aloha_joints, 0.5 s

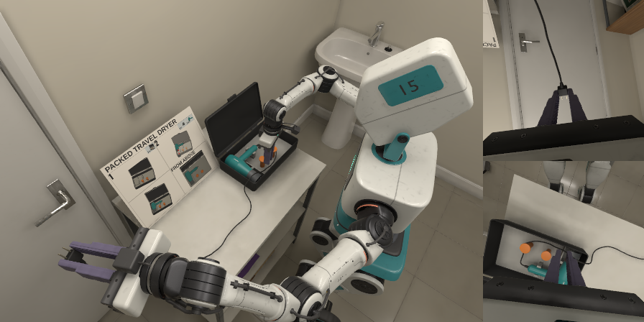R joints 100 16 -89 90 100 -94 76, 447 -25 135, 0 0 -100, 2 100 0, 14. L joints 113 65 -47 52 68 -70 -13, 575 675 556, 95 17 -24, -18 98 -1, 23. Torso joints 313. Base. Camera 220 748 1106, 26 -57 -78, -90 -43 2
[1.978, 1.139, -0.819, 0.909, 1.189, -1.225, -0.231, 0.18, 1.741, 0.286, -1.548, 1.577, 1.738, -1.636, 1.322, 0.11, 0.313, 0.000, 0.000, 0.000]

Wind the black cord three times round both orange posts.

[1.978, 1.139, -0.819, 0.910, 1.188, -1.224, -0.231, 0.00, 1.703, 0.262, -1.499, 1.612, 1.684, -1.629, 0.790, 0.11, 0.313, 0.000, 0.000, 0.000]
